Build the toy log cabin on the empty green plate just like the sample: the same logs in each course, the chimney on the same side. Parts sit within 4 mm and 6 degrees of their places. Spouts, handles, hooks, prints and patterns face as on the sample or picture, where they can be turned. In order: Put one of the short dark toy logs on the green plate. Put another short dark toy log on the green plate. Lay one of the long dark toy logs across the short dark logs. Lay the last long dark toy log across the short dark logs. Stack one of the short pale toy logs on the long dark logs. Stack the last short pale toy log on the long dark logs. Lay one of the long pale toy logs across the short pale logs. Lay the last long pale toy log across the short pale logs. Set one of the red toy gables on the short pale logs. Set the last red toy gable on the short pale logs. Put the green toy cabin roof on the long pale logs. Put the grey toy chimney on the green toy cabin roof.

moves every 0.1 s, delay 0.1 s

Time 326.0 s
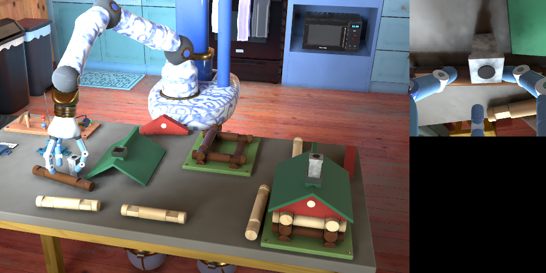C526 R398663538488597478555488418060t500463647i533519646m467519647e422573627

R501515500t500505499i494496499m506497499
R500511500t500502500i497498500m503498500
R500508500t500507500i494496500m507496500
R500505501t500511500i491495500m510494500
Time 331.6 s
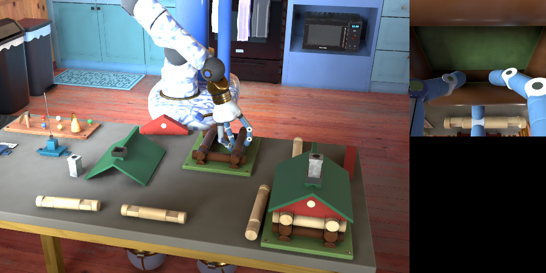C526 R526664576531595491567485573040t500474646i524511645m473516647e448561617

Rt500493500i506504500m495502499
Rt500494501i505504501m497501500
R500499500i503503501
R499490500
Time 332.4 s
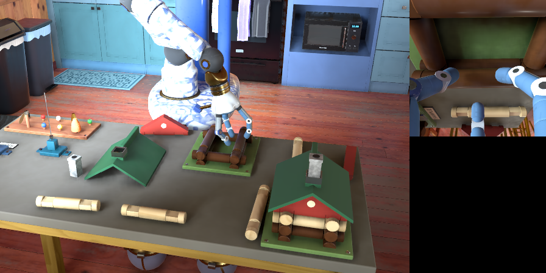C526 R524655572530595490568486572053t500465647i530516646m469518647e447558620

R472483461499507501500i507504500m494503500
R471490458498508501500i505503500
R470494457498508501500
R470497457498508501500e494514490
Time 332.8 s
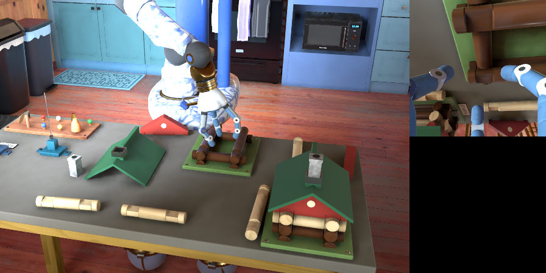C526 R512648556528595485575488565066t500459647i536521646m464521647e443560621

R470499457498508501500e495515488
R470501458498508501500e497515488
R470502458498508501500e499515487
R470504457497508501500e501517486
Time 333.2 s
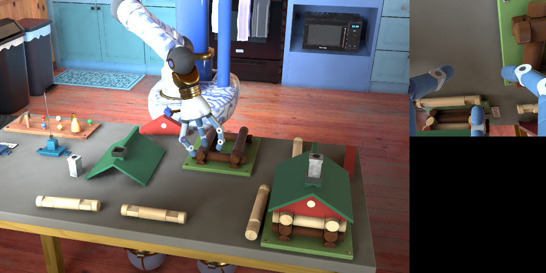C526 R499648538525595481582490556067t500458647i536521646m464521647e440567616

R470505457497508501500e502518485
R470505457497508501500e504520484
R470506457497508501500e506522483
R471508457497508501500e508525482
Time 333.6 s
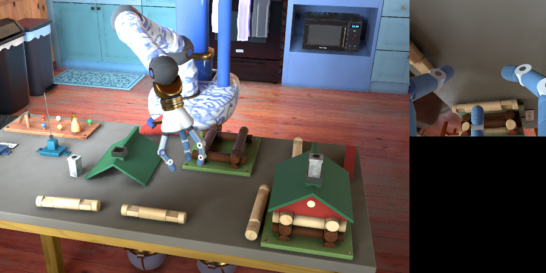C526 R486649520522595476588492547067t500458647i536521646m464521647e441575610

R471508457497508501500
R471509457497508500500
R472511457496508500500
R475513461496507500500
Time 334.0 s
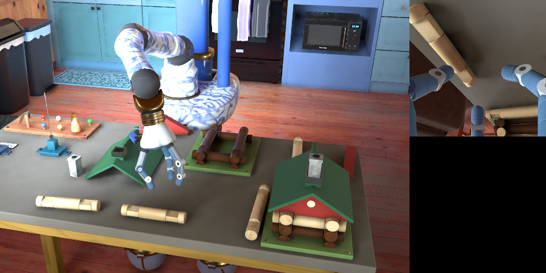C526 R474653502519594471593493537067t500458647i536521646m464521647e446587601

R480513469497506501500
R488510481
R496505492
hold
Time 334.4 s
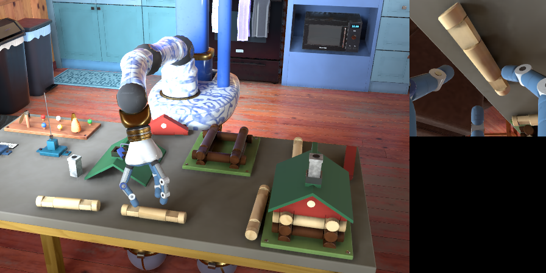C526 R467658491517593467595494531067t500458647i536521646m464521647e456601593

hold
hold
hold
R500508500t500505500i496498500m504498500
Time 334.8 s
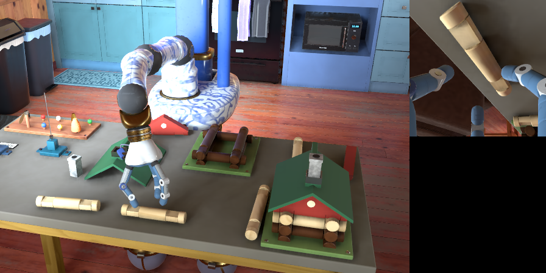C526 R467658491516593467595495531067t500458647i536521646m464521647e457601593

R500516500500501500500m505497500
R499520500t500505500i496498500
R499518500i498499500
R500514500t500506499i494496499m506496498
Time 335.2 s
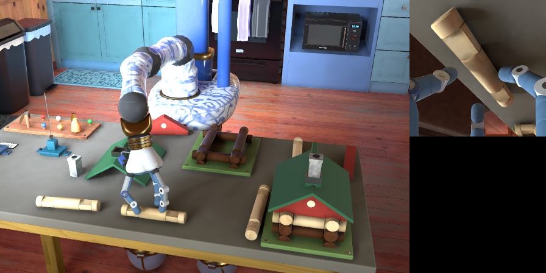C526 R467664491516593467595495530058t500464647i532519646m468518647e456603593

R500511500t500504500i496498500m504498500
R500507500t500508500i493496500m507496500
R500504500t500511500i491495500m509495500
R500501500t500512500i490494500m510494500
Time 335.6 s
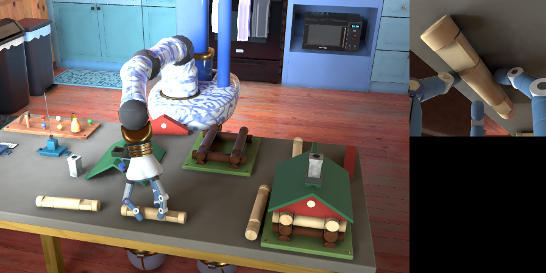C526 R466668491516593467595495530044t500471647i527516646m474515647e455605593

Rt500500499i499499500m501500500
Rt500501498i496497498m503499498
Rt500503497i492494495m506499496
R500499501i492494496m506499497
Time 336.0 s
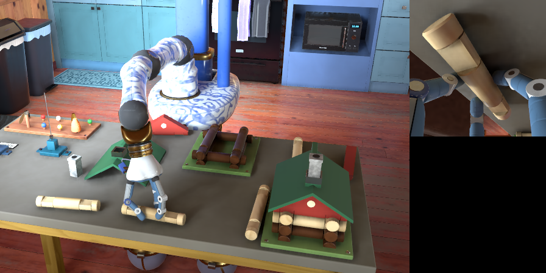C526 R467668491516593467595495530037t500475646i525515647m478511646e455605593

R501491503m505500499
R504481507i492496497m505501499
R511474517500499499500
R518473528e472460521
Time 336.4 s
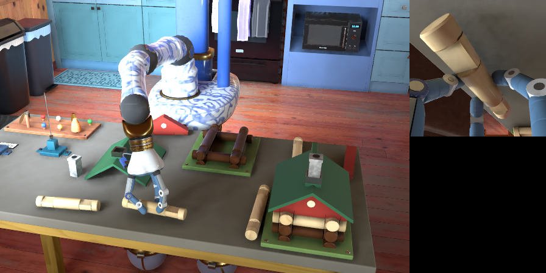C526 R468664493516593466595495530035t500476645i524514646m479511645e453601594

R524475537500499499500
R527478541500498499500i492495497m505501499
R528482543500498498500
R528484544501498498500m505502499
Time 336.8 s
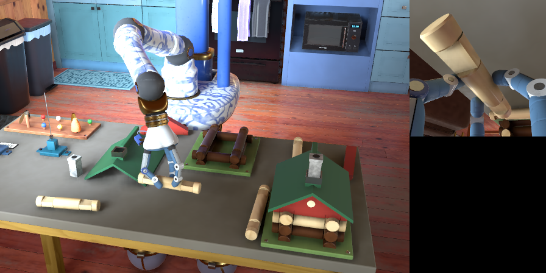C526 R478654508517592466594494532035t500476645i525514646m479511645e443583604

R529486545
R530488544501498499500i493495497
R530490545501498498500
R530491545501498498500i492495497e502475522
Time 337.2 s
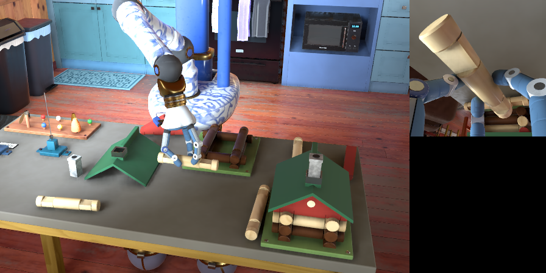C526 R490649526520592466594493534035t500476645i525514646m479512645e441567615

R530493545501498498500t500502500i491495497
R530495544
R530498545500498499500
R529502544500498499500
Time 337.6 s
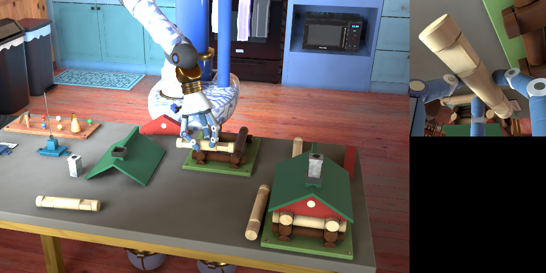C526 R502647545522592467593491536035t500476646i525514646m480512645e444556624

R523509536501498499500
R517514526
R509511514501499499500
R504504505
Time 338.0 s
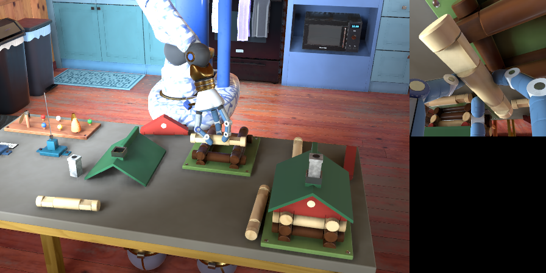C526 R511651559523591467592490538035t500476646i525514646m480512645e451549630

hold
hold
R500503500501502501500
R500507500502504502500m504502499
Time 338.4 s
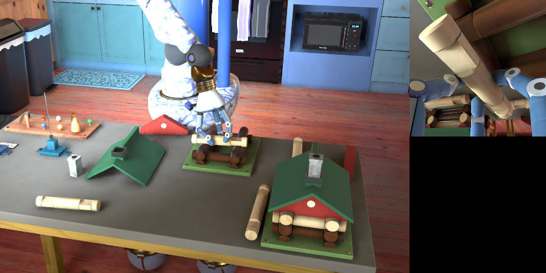C526 R512651559524592468592489538035t500476646i525514646m480512645e451549630

R501509499
R500510500i491496496
R499511500
R500510500t500501499i493497497m503501499
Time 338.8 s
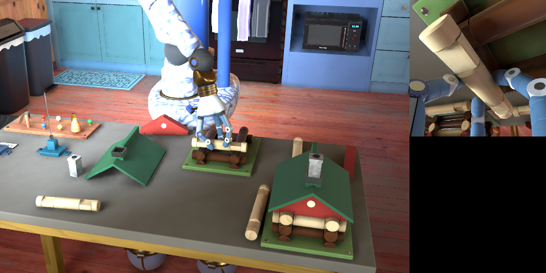C526 R512655559521592468593490535035t500476646i525514646m479512645e454549627

R500508500t500501500i498499500m501500500
R500505501t500499500i501500501m499500500
Rt500498500i501500500m499501500
R500501500t500497500i501500500m498502500
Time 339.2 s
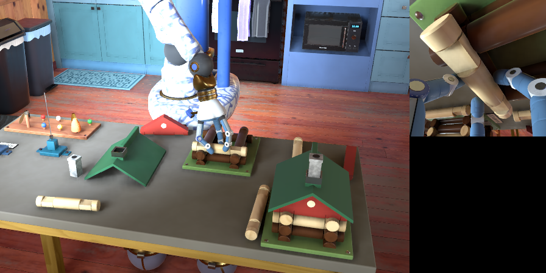C526 R512658559521592468593490535037t500475646i526515646m478512645e455550626

Rt500497500i502501500m498502500
R500500500t500493500i505503500m494504500
Rt500493501m493505501
Ri502501500
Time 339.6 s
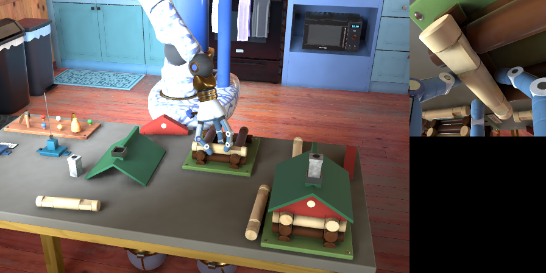C526 R512659559521592468593490535047t500469646i529517646m474515646e455550626

R500493500m497502501
R499481499t500499500
R493469496500501501500t500499500
R482461490501500503500
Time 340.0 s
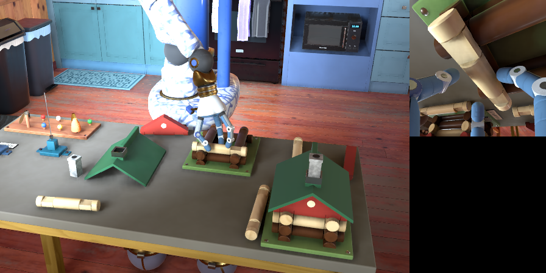C526 R511653559521592468593491535053t500466647i531517646m470517647e454549627

R472462484501500504500t500495500i504502500m495502500e481500512
R462470479501500505500t500493500i506504500m493504500
R456480475501500506500t500494500m494503500
R453487473501500507500
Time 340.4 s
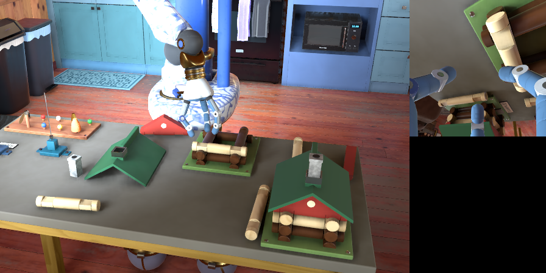C526 R498639552515594469594496534063t500460647i534520646m466520647e447549633

R452493473501501507500
R451497473501501507500
R451500473500500508500
R451502473500500508500
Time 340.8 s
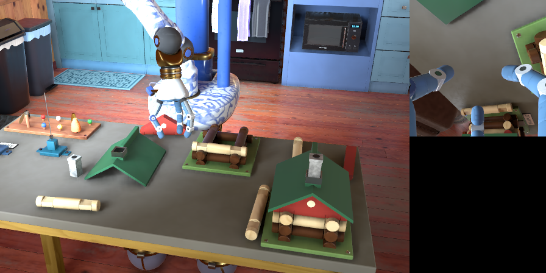C526 R478637540506596471594504534067t500458647i536521646m464521647e442553630

R452504474500501508500
R452506473501501508500
R452508473501501508500e492522482
R452510473500500507500
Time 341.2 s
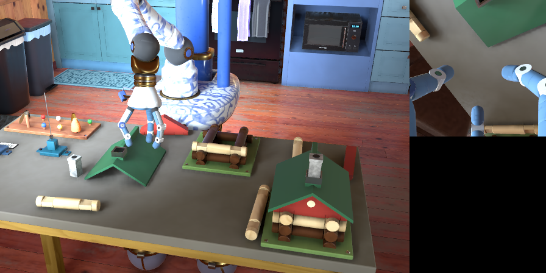C526 R457638529495596473593514533068t500458647i536521646m464521647e439560624

R452511473500500507500
R453512474500500508500
R454515473500501508500
R454516473500501508500
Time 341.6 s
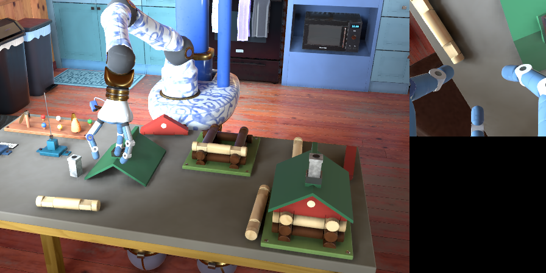C526 R436643518486596474591523534068t500458647i536521646m464521647e436570616

R454518473500500508500
R455520473500500508500
R460524476500500507500
R469526481500500506500
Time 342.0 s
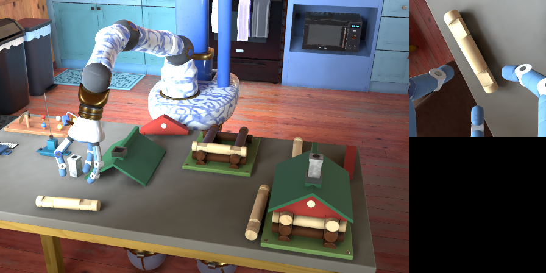C526 R419650509478594475589530534068t500458647i536521646m464521647e438585605

R479521487
R490511493
hold
hold
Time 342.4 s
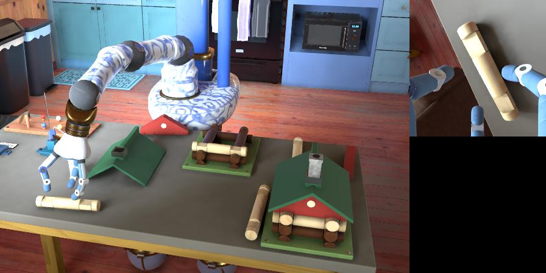C526 R409658504473593476588534534068t500458647i536521646m464521647e443599598

hold
hold
R501508499499501501500t500502500i498499500m502499500
R502516498t500505500i496498500m504498500
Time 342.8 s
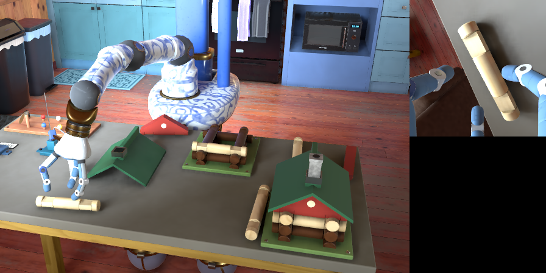C526 R409658503473593475588535534067t500458647i536521646m464521647e443599598

R502519498t500505500m504498500
R501517499t500505500i496498500m504498500
R500514500t500502500
R500510500t500506498i493496498m507496498
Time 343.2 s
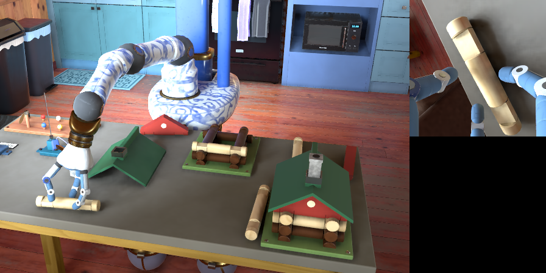C526 R410666503472593475588535533057t500464647i532519646m468518647e443602598

R500507500t500505500i497498500m504498500
R501504500t500509500i493496500m507496500
R500502500t500510501i492495501m509495501
Rt500510500i491495500m510494500
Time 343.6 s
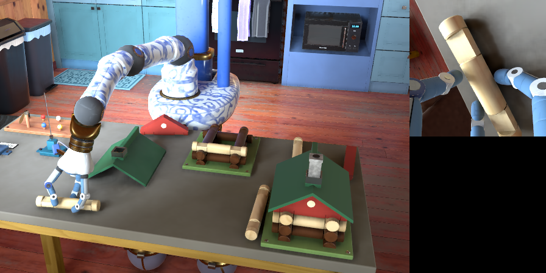C526 R410668503472593475588536533043t500472646i526515646m474515646e443603598

Rt500501500i500500501m501500500
Rt500502498i496497498m503500498
R500499500t500505497i492495496m507498496
R501490501i491494496
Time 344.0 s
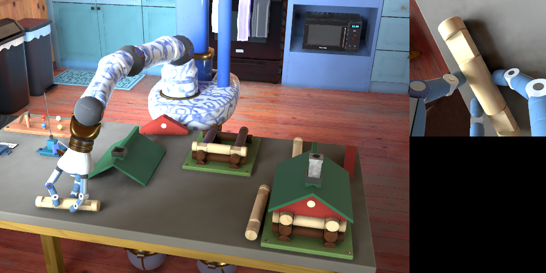C526 R410668503472593475588536533037t500475646i525514647m478512646e443603598

R502479502m506499498
R507466506
R513458511e490464516
R521457519499500500500i492495497m505501499e487453522
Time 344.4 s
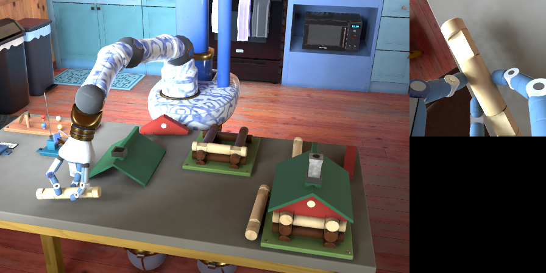C526 R412658504472593475588536533034t500477645i525514646m479511645e442597600

R528463524
R534470529500501500500
R538476533
R540482535501502500500
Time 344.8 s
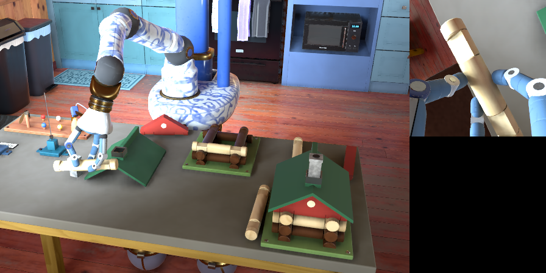C526 R424644514471592474588537531034t500477645i525514646m479511645e438577610

R541486535m505501499
R541490535501501500500e510469522
R542493536500501500500e512472521
R543495536500502500500e515475520
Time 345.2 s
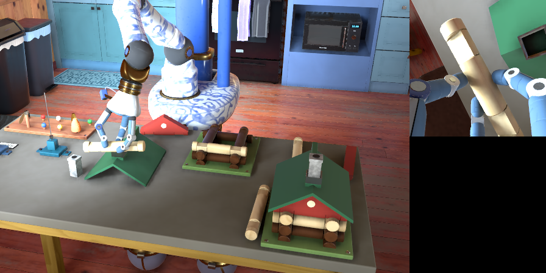C526 R441639529470592474588537530034t500478645i525514646m479512646e442561621

R543497535
R543499535501501500500
R543501535501501500500
R544502535501502500500t500502500m505501499
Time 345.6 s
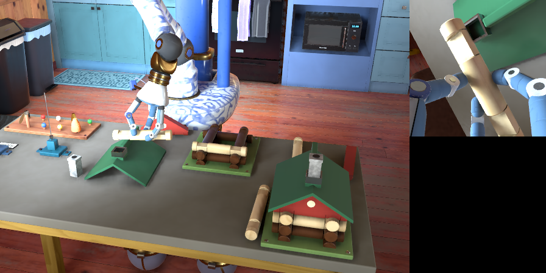C526 R459638544468591474588538528034t500478645i525514646m479512646e449550629

R544503535
R543504536500501500500
R542505535500501500500i491495496e518490509
R543506535500502500500m504502499
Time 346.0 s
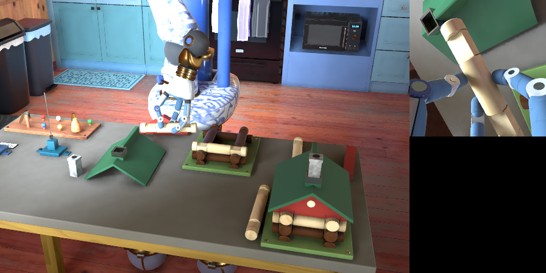C526 R477639559468591474588539526034t500477646i525514646m480512646e459543635

R542507534
R542508534501501500500
R542509535501501500500
R542510534500501500500i490495497
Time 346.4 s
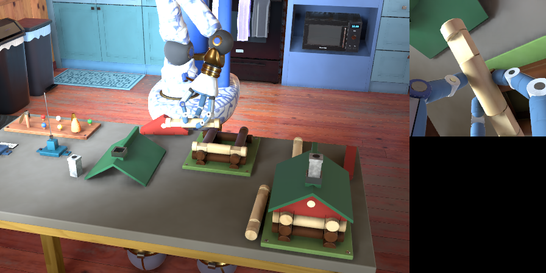C526 R495643574467591474589539524034t500478646i525514646m479512646e467540637

R541510534500502500500
R540512534e517505487
R539513533500501500500m505501499e518508484
R534514528
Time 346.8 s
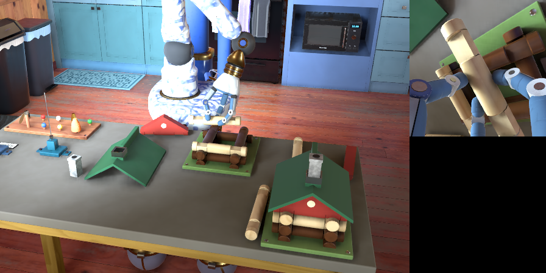C526 R512648588466590475589540522034t500478646i525514646m479513646e475541635

R527513522500501500500
R515508513i490495496
R505503505501500500500
hold
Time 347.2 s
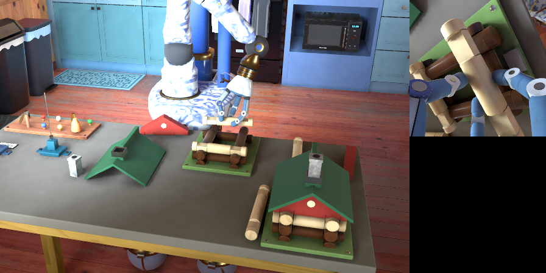C526 R521652596465590475589540521034t500478646i525514646m479512646e482544630

hold
R501502498499502502500
R502506497498505504500
R502509498498504503500
